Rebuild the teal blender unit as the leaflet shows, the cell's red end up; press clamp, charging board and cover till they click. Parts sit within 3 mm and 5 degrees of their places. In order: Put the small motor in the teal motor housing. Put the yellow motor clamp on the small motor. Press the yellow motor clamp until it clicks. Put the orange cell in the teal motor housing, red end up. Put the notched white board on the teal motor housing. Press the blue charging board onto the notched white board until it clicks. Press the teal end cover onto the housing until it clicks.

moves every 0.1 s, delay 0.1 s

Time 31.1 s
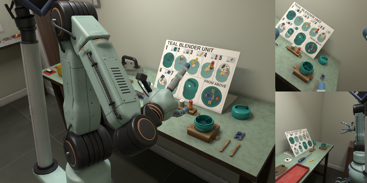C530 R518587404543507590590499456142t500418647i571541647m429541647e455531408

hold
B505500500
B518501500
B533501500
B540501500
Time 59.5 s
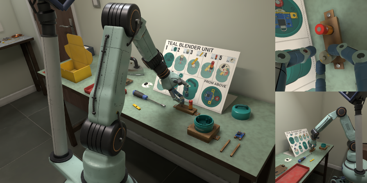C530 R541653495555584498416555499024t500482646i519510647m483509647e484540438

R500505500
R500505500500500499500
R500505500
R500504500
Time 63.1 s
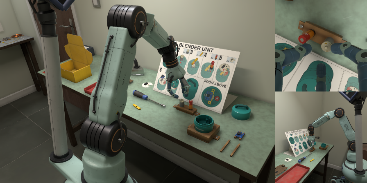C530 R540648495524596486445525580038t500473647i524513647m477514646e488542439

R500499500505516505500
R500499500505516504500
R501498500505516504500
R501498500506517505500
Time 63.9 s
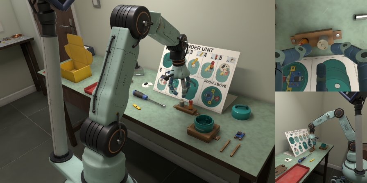C530 R540647495506600494489506599038t500473647i524513647m477514646e491542437

R501499500504512504500
R500499500503509503500
R500500500502506502500
R500500499502504501500
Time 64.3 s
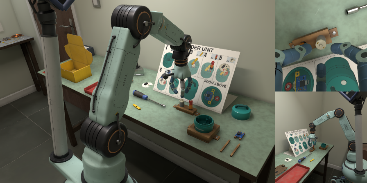C530 R539646495501600499506501600038t500473647i524513647m477514646e492542436

hold
R500500500500501500500
hold
hold
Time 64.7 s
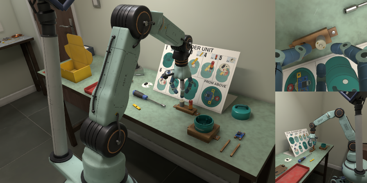C530 R540646495500600500509500600038t500473647i524513647m477514646e492542436

Rt500501500i499500500m501500500
R500504500t500505500i495498500m504498500
R500509500
R501515500t500501500i499500500m500499500
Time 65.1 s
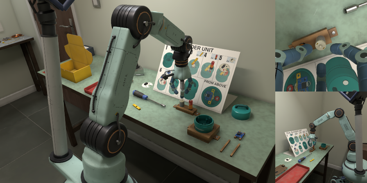C530 R539648495500600500509500600034t500476647i522513647m478513646e492542436

R501518500500499500500t500502499i497498499m503498499
R501516500t500501500i500499500m500499500
R500513500t500503499i497498499m503499499
R500509499
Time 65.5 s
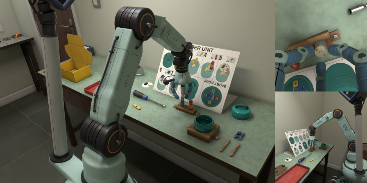C530 R540655495500600500508500600029t500478646i519511646m480511646e494544439

R500506500
Rt500499501i501501501m500500501
Ri501501501
hold
hold
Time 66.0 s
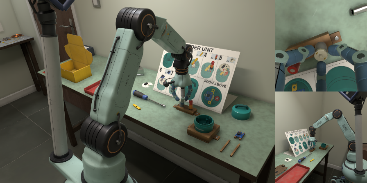C530 R540657495500600500508500600028t500478647i519511647m481511647e495545440

Rt500505500i496497500m504497500
hold
Rt500505500i495497500m505497500
Rt500501500i499500500m505497500
Rt500504498i496498498m504498498
Rt500507496i491495495m508495495
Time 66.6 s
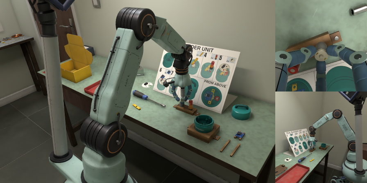C530 R540657495500600500508500600021t500482647i516509647m484509647e495545439

hold
hold
Rt500506498
hold
